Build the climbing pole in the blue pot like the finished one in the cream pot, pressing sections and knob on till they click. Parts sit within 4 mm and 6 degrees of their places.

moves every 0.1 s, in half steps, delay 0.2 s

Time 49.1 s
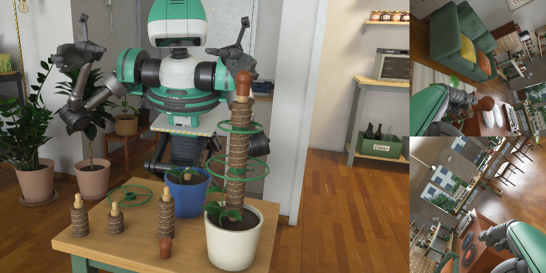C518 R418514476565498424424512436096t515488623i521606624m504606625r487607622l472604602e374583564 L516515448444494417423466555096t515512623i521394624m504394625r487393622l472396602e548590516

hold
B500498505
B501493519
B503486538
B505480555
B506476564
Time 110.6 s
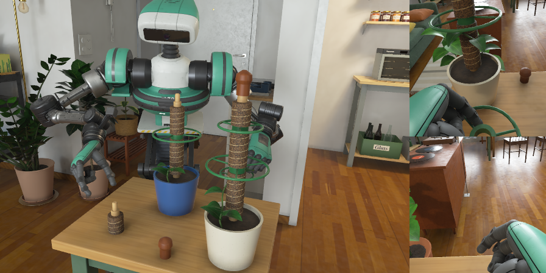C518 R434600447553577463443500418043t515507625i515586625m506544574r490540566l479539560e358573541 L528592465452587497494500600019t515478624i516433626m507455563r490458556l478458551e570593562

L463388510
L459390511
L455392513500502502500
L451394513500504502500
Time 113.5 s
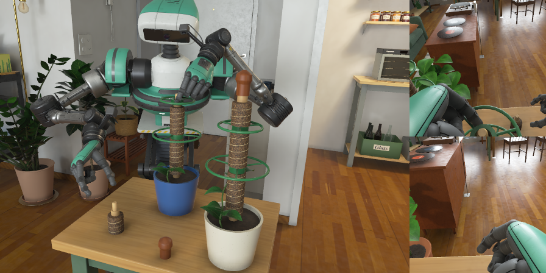C518 R434600447553577463443500418043t515507625i515586625m506544574r490540566l479539560e358573541 L484545473452588500500499600019t515478624i516433625m507455563r490457556l478458551e565560524

L500500500
hold
R500502500t500501500i500496500 Lt502490498i501510498
R510516495t500503500i500494500 Lt500497499i500503499
R521530489i500494500 Lt500501500i500499500
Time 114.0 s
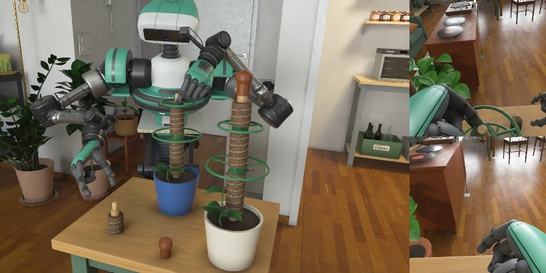C518 R434600447553577463443500418043t515507625i515586625m506544574r490540566l479539560e358573541 L484546473452588500500499600019t516478624i516433625m507455563r490457556l478458551e565561525

R531542482t500503500i500494500e527522482 Lt500501500i500499500
R533546480t500503500i500495500e531522480 L502498500t500502500i500498500
R529540482500500500500t500503500i500495500 L508488501t500502500i500498500
R523532487t500503500i500495500 L514474501t499505500i500493500m500500502r500501501l500501501
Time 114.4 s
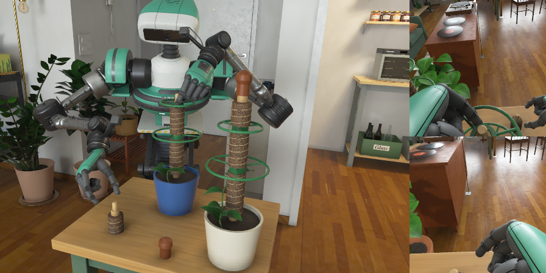C518 R439607444553577463443500418036t515510625i515579625m506544574r490540566l479539560e362576539 L484546473452588500500499600022t516480625i515431626m507455563r490457556l478458551e565561525

R517524489t500504500i500496500 L520464501t500509500i500488500m500501505r500502504
R513520491t500504500i500496500 L526464500t500512500i500485500m500500506r500501503l501502505
Rt500504500i500496500 L546470501t500508500m500500506r500501507l500501504
R502504498t500505500i500496500 L568480504m500500506r500501505l501502504
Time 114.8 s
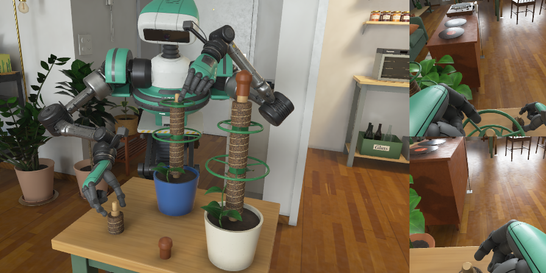C518 R443613441553577464443500418030t515514625i515573625m507544574r490540566l479539560e367580536 L488541473452588500500499600032t515487625i515422626m507456566r490459558l478459552e566559524

Rt500505500i500496500 L588498504r500501505l501502503
Rt500505500i500496500 L597516506m500501503l501501503
Rt500505500i500496500 L594530504r500500502
Rt500505500i500496500 L582534503
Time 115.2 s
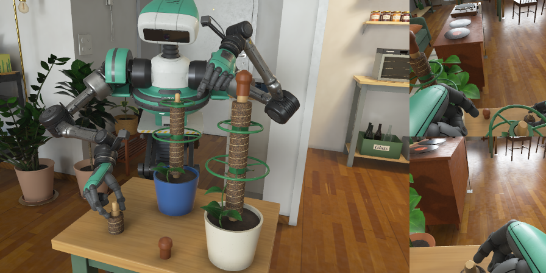C518 R444615441553577464443500418022t515519625i515569625m507544574r490540566l479539560e369581536 L502538474452587500500499600043t515493624i515414626m507456573r490460564l479462557e572558530

R500498500500498500500t500505500i500496500 L562530502l500499501
Rt500506500i500496500 L542524501
Rt500506500i500496500 L520514501
Rt500501500i500496500 Ll500500501
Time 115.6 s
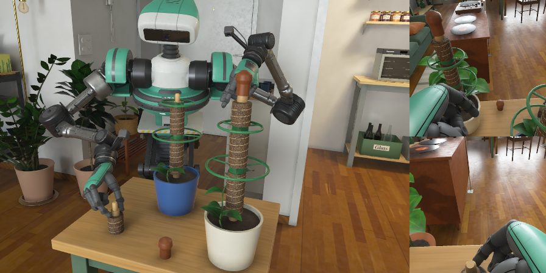C518 R444614441553577464444500417014t515525625i516564625m507544574r490540566l479539560e368580536 L518545475451587500500499600042t515493625i515414626m507457574r490460566l479461559e582562543

Rt500501500i500499500 L500498500
Rt500506498i501495498m500500499l500500499
Rt500512497i501491497m500500497r500500497l500500497
Rt501516495i502487495l501500497
